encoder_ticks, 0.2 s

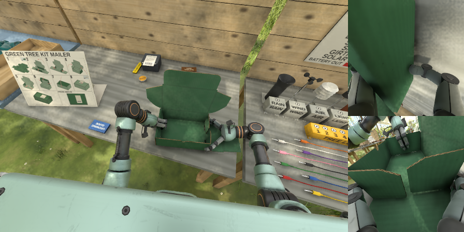R joints 11 12 69 90 -95 -2, 455 -105 32, -5 98 -19, 99 2 -14, 126, tips 0 -91 134, 12 95 133, -12 96 133. L joints 1 -5 113 20 -100 -86, 461 121 37, 23 -42 -88, 8 91 -41, 14, tips 0 14 122, 12 -17 130, -12 -17 130. Torso joints 711. Base. Head 7 56. Camera 123 8 660, 55 7 -83, 12 -99 0
2172,2186,2837,3072,967,2020,126,0,-91,134,12,95,133,-12,96,133,2059,1991,3339,2275,914,1065,14,0,14,122,12,-17,130,-12,-17,130,711,0,0,2048,2126,2687

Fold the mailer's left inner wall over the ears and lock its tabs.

2172,2185,2837,3071,968,2020,126,0,-84,139,12,88,137,-12,93,135,2098,1986,3397,2277,820,1108,13,0,13,121,12,-17,129,-12,-18,130,711,0,0,2048,2125,2687
